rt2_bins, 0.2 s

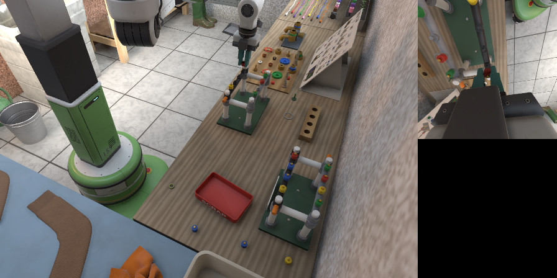R 557 347 201, 0 -1 -100, -100 0 0, 17. Base. Camera 864 -631 837, -29 61 -74, 90 43 1

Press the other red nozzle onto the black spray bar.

0 128 128 120 128 128 128 255 128 128 128
